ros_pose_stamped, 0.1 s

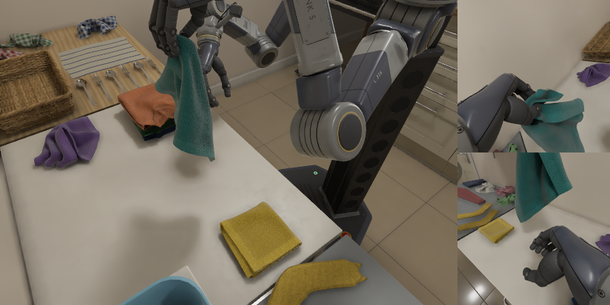R 440 94 968, -35 42 -84, 72 69 4, 40, tips 15 19 124, 21 74 126, 4 74 125, -13 75 122, -28 76 109. L 534 245 1188, 31 2 -95, -95 -6 -31, 1, tips 19 -42 122, 21 -59 127, 5 -56 126, -12 -50 122, -27 -50 109. Base. Camera 516 735 1415, -11 -69 -71, -99 16 0
right_pose: {position: {x: 0.4400, y: 0.0944, z: 0.9676}, orientation: {x: -0.372, y: -0.884, z: -0.130, w: 0.253}}
right_gripper: {position: 0.0398}
right_thumb: {thumb_x: 0.0147, thumb_y: 0.0194, thumb_z: 0.1240}
right_index: {index_x: 0.0207, index_y: 0.0741, index_z: 0.1255}
right_middle: {middle_x: 0.0043, middle_y: 0.0743, middle_z: 0.1253}
right_ring: {ring_x: -0.0128, ring_y: 0.0745, ring_z: 0.1219}
right_little: {little_x: -0.0277, little_y: 0.0765, little_z: 0.1094}
left_pose: {position: {x: 0.5339, y: 0.2453, z: 1.1879}, orientation: {x: -0.720, y: 0.676, z: -0.109, w: 0.113}}
left_gripper: {position: 0.0008}
left_thumb: {thumb_x: 0.0193, thumb_y: -0.0419, thumb_z: 0.1223}
left_index: {index_x: 0.0210, index_y: -0.0592, index_z: 0.1265}
left_middle: {middle_x: 0.0047, middle_y: -0.0561, middle_z: 0.1261}
left_ring: {ring_x: -0.0125, ring_y: -0.0497, ring_z: 0.1219}
left_little: {little_x: -0.0271, little_y: -0.0500, little_z: 0.1090}
base: {forward: 0.0000, left: 0.0000, turn_left: 0.000}

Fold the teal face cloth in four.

right_pose: {position: {x: 0.4383, y: 0.1120, z: 0.9657}, orientation: {x: -0.381, y: -0.854, z: -0.155, w: 0.320}}
right_gripper: {position: 0.0396}
right_thumb: {thumb_x: 0.0148, thumb_y: 0.0192, thumb_z: 0.1240}
right_index: {index_x: 0.0206, index_y: 0.0741, index_z: 0.1255}
right_middle: {middle_x: 0.0043, middle_y: 0.0743, middle_z: 0.1252}
right_ring: {ring_x: -0.0128, ring_y: 0.0746, ring_z: 0.1218}
right_little: {little_x: -0.0276, little_y: 0.0767, little_z: 0.1094}
left_pose: {position: {x: 0.5240, y: 0.2520, z: 1.1931}, orientation: {x: -0.718, y: 0.679, z: -0.110, w: 0.112}}
left_gripper: {position: 0.0000}
left_thumb: {thumb_x: 0.0213, thumb_y: -0.0789, thumb_z: 0.0993}
left_index: {index_x: 0.0194, index_y: -0.0305, index_z: 0.1127}
left_middle: {middle_x: 0.0048, middle_y: -0.0416, middle_z: 0.1187}
left_ring: {ring_x: -0.0122, ring_y: -0.0484, ring_z: 0.1213}
